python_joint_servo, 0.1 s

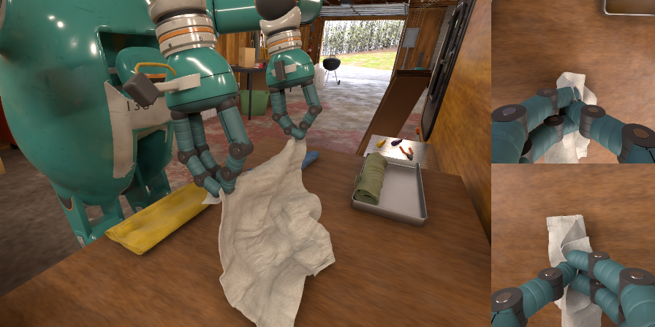R joints 84 63 -66 119 77 -87 -105, 456 -167 987, 29 -1 -96, -96 1 -29, 0, tips 0 -6 145, 12 3 146, -12 4 146. L joints 96 50 -76 113 -102 83 84, 459 77 988, 30 -1 -95, 95 0 30, 0, tips 0 2 143, 12 -3 146, -12 4 143. Torso joints 482. Base. Camera 624 -394 1138, -47 78 -41, 85 53 3
right.servo_j([1.474, 1.097, -1.151, 2.075, 1.343, -1.511, -1.829])
right.gripper.move(0.000)
right.move_thumb(0.000, -0.006, 0.145)
right.move_index(0.012, 0.003, 0.146)
right.move_middle(-0.012, 0.004, 0.146)
left.servo_j([1.675, 0.874, -1.333, 1.971, -1.777, 1.445, 1.470])
left.gripper.move(0.000)
left.move_thumb(0.000, 0.002, 0.143)
left.move_index(0.012, -0.003, 0.146)
left.move_middle(-0.012, 0.004, 0.143)
torso.move(0.482)
base.move(0.000, 0.000, 0.000)

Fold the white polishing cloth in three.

right.servo_j([1.442, 1.101, -1.162, 2.126, 1.339, -1.507, -1.789])
right.move_thumb(0.000, 0.023, 0.127)
right.move_index(0.012, -0.018, 0.133)
right.move_middle(-0.012, -0.018, 0.133)
left.servo_j([1.654, 0.875, -1.352, 2.018, -1.776, 1.439, 1.513])
left.move_thumb(0.000, -0.021, 0.128)
left.move_index(0.012, 0.019, 0.133)
left.move_middle(-0.012, 0.017, 0.134)
